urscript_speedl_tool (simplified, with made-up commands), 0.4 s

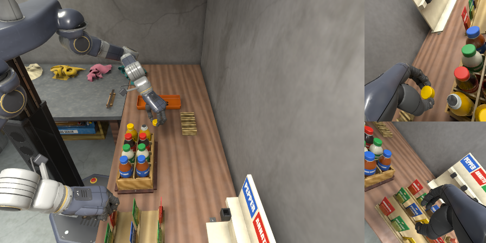R -208 590 285, 0 100 -1, 91 0 42, 37, tips 15 21 125, 23 73 125, 6 73 126, -10 40 66, -21 39 60. L -96 656 742, 1 100 0, -81 0 58, 23, tips 15 -27 124, 24 -65 126, 6 -66 125, -10 -43 56, -22 -41 51. Base. Camera 834, 2 66 75, 100 -4 0

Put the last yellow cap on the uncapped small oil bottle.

right: speedl(in_tool([0.000, 0.000, 0.000, 0.00, 0.00, 0.00]), a=5)
right: rq_move(155)
right: set_thumb([0.000, 0.000, 0.000])
right: set_index([0.000, 0.000, 0.000])
right: set_middle([0.000, 0.000, 0.000])
right: set_ring([0.000, 0.000, 0.000])
right: set_little([0.000, 0.000, 0.000])
left: speedl(in_tool([0.089, 0.073, -0.013, 0.00, -0.01, 0.27]), a=5)
left: rq_move(233)
left: set_thumb([0.000, 0.000, 0.000])
left: set_index([0.000, 0.000, 0.000])
left: set_middle([0.000, 0.000, 0.000])
left: set_ring([0.000, 0.000, 0.000])
left: set_little([0.000, 0.000, 0.000])
set_base([0.000, 0.000, 0.000])
